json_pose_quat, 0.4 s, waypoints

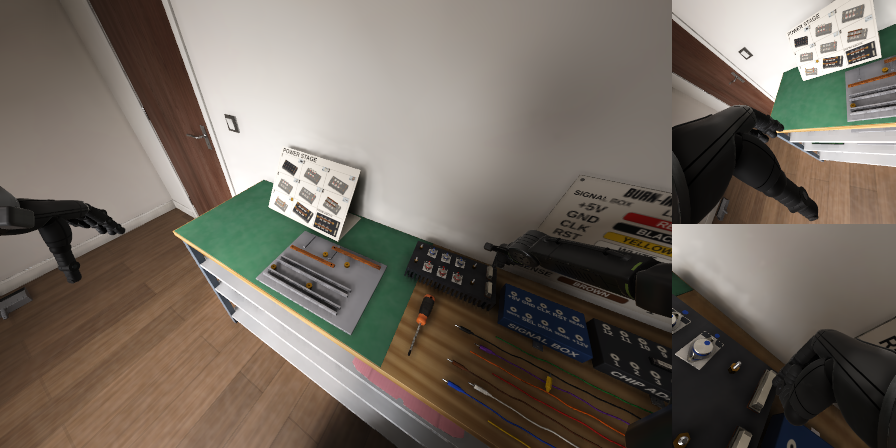R 527 -580 93, 1 1 -100, 76 -65 0, 0, tips 18 37 67, 14 40 105, 5 37 63, -9 33 56, -19 32 50. L 425 331 404, 0 0 -100, -100 0 0, 81, tips 13 10 103, 18 -89 104, 3 -90 105, -11 -90 102, -24 -88 86. Base. Camera 137 -12 665, 75 -10 -65, -13 -99 0
{"right": {"position": [0.527, -0.580, 0.093], "rotation": [0.003, -0.908, -0.419, -0.005], "gripper": 0.000, "thumb": [0.018, 0.037, 0.067], "index": [0.014, 0.040, 0.105], "middle": [0.005, 0.037, 0.063], "ring": [-0.009, 0.033, 0.056], "little": [-0.019, 0.032, 0.050]}, "left": {"position": [0.425, 0.331, 0.404], "rotation": [0.001, 0.707, -0.707, -0.001], "gripper": 0.081, "thumb": [0.013, 0.010, 0.103], "index": [0.018, -0.089, 0.104], "middle": [0.003, -0.090, 0.105], "ring": [-0.011, -0.090, 0.102], "little": [-0.024, -0.088, 0.086]}, "base": [0.000, 0.000, 0.000]}

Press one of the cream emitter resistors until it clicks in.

{"right": {"position": [0.526, -0.580, 0.088], "rotation": [-0.001, -0.943, -0.333, -0.002], "index": [0.014, 0.041, 0.105], "middle": [0.005, 0.037, 0.062], "ring": [-0.008, 0.034, 0.056]}}
